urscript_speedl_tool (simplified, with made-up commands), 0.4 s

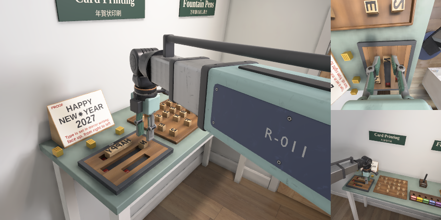R -45 380 594, 0 100 0, 78 0 -62, 30. Base. Camera 434, 2 44 90, 100 -5 0

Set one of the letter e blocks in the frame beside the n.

speedl(in_tool([0.203, -0.045, 0.002, 0.00, 0.00, -0.02]), a=5)
rq_move(159)
set_base([0.000, 0.000, 0.000])
